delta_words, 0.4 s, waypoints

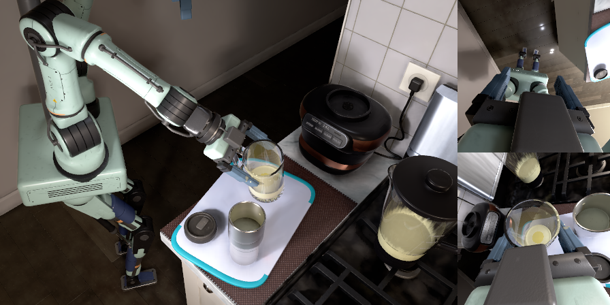R 83 664 601, 79 60 -13, -40 34 -85, 88. L -117 515 1030, 0 100 0, 32 0 -95, 94. Camera 868, 1 72 69, 100 -2 0

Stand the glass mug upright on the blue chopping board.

R right 8 down 30 away 40 tipnear 15 tipleft 6 close 10 L left 1 away 1 tipaway 0
